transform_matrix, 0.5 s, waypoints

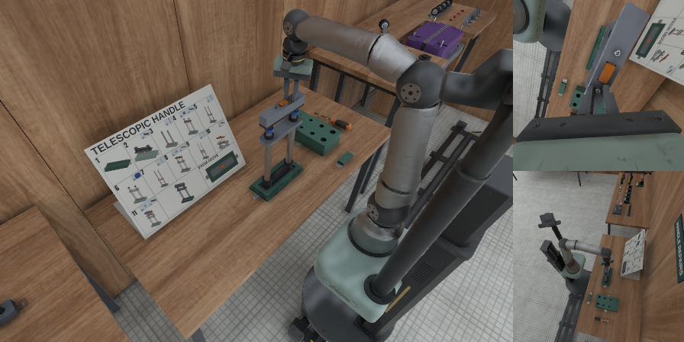R 460 -32 1067, -1 0 -100, 88 48 0, 16. Base. Camera -45 653 1633, 46 -49 -74, -72 -69 0
matrix: -0.478 0.879 -0.006 0.460 0.879 0.478 0.002 -0.032 0.005 -0.004 -1.000 1.067; gripper: 0.016
base: 0.000 0.000 0.000

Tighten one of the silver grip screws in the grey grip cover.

matrix: -0.505 0.863 -0.006 0.460 0.863 0.505 0.001 -0.032 0.004 -0.005 -1.000 1.066; gripper: 0.000
